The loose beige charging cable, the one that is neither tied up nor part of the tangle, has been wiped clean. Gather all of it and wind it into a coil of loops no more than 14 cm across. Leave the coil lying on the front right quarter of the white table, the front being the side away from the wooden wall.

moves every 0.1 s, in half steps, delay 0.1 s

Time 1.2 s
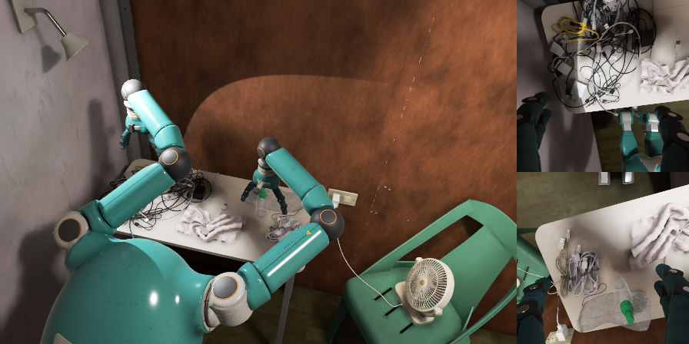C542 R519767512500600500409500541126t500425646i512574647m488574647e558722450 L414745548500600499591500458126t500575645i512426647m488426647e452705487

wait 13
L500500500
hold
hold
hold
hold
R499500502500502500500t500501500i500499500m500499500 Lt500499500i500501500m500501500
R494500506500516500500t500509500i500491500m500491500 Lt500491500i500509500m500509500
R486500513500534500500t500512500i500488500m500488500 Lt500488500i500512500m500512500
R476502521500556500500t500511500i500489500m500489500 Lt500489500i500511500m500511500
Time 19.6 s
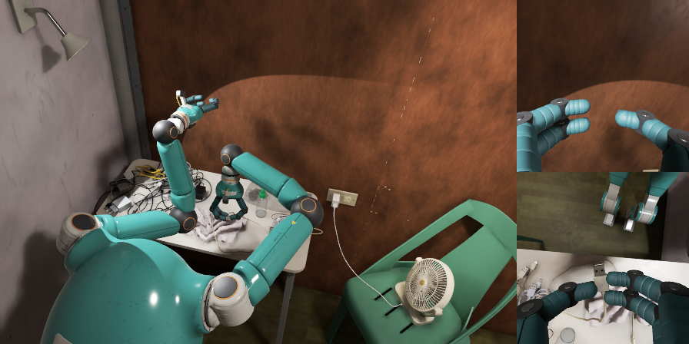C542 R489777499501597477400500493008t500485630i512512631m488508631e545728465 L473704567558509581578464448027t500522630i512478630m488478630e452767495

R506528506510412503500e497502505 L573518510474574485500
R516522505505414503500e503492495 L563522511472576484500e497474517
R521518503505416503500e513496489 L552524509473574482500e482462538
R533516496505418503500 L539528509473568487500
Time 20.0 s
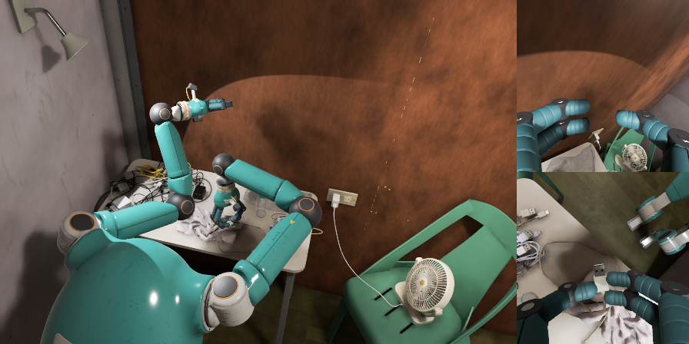C542 R492782500511598487424500435008t500485630i512512631m488508631e546728464 L488709568592511537536443426027t500522630i512478630m488478630e450759502

R539510488503422502500 L524528507473560494500
R549512475502426504500 L510536499471532518500
R554512467502430504500 L500546493473498547500
R551512465502444504500 L496552486480480555500
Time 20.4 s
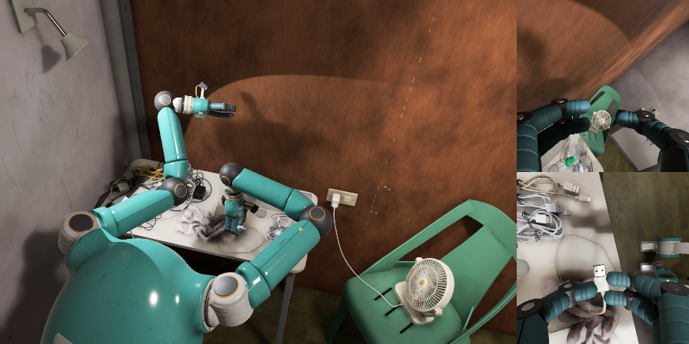C542 R502785495513599496471500404008t500485630i512512631m488508631e555731455 L492717567596527510527431433027t500522630i512478630m488478630e445753509

R539512472501460503500e535500456 L494550487485482547500
R531512479499470502500 L493546489488486537500e478516517
R529510482499472502500 L493544489489486535500e443534543
R532514481500470504500 L491556483487486539500e418536559
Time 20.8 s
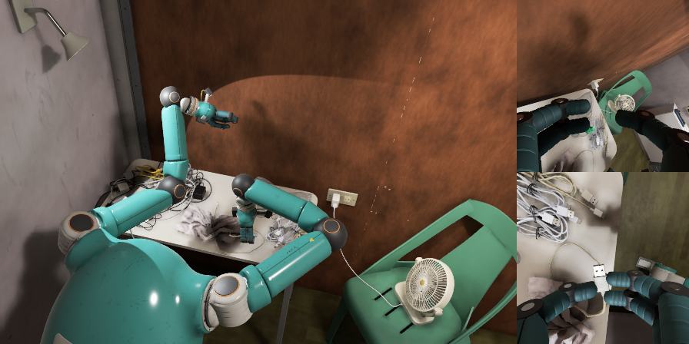C542 R510787490512599500497500400008t500485630i512512631m488508631e562731446 L490727565581556517555438444027t500522630i512478630m488478630e439756513

R533520482500468507500 L491572479485486542500e406526559
R536524482500466507500 L489582475484486544500e408512551
R533534491499464509500e525526457 L485596470482484547500e414498545
R529546503497464512500 L480606467483482550500e423488537
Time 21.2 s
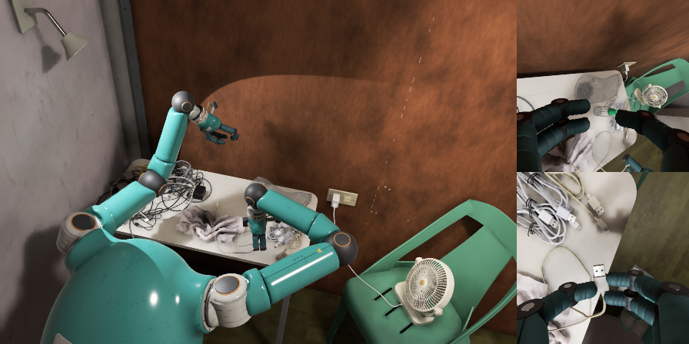C542 R517793487506600502522501402008t500485630i512512631m488508631e568734436 L487745559556581518579455459027t500522630i512478630m488478630e420759524

R520554516496466511500 L475614467482482552500e436484527
R513554529499470506500 L473612463481482549500e454480520
R503556534499476502500 L470610464483484546500e468488511
R498550536500482500500 L472600465485486542500e483488506
